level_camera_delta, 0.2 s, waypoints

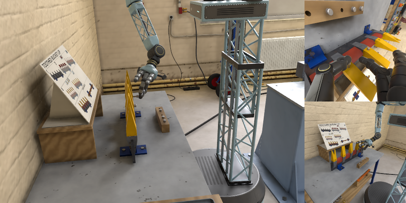R -82 499 1366, -32 61 -73, 7 -75 -66, 21, tips 0 -23 176, 30 111 167, 0 21 178, -30 111 167. Camera 660, -2 37 93, 100 4 0

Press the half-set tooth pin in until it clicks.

R489499499500500500500t500500500i500511491m500500499r500511492
